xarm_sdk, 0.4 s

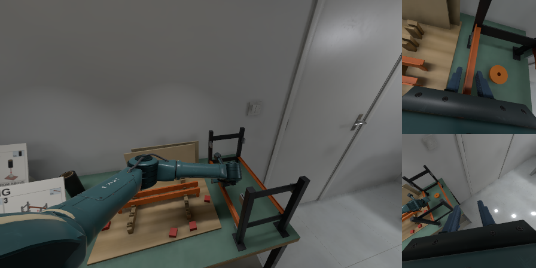R 406 -326 449, 75 14 -65, 21 -98 2, 40. L 607 154 71, 52 38 -76, 59 -81 0, 32. Base. Head 23 27. Camera 114 36 572, 82 35 -45, 39 -92 0
right.set_servo_cartesian([405.9, -326.5, 449.0, 178.0, -49.6, 13.5])
right.set_gripper_position(307)
left.set_servo_cartesian([607.4, 154.0, 71.4, 179.8, -40.3, 36.2])
left.set_gripper_position(248)
base.move(0.0, 0.0, 0.0)
head.move(23.0, 26.9)

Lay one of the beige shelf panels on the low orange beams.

right.set_servo_cartesian([405.9, -326.5, 448.9, 178.0, -49.6, 13.5])
left.set_servo_cartesian([606.2, 158.5, 118.3, 179.6, -40.7, 33.9])
left.set_gripper_position(101)
base.move(0.0, -0.3, 0.0)
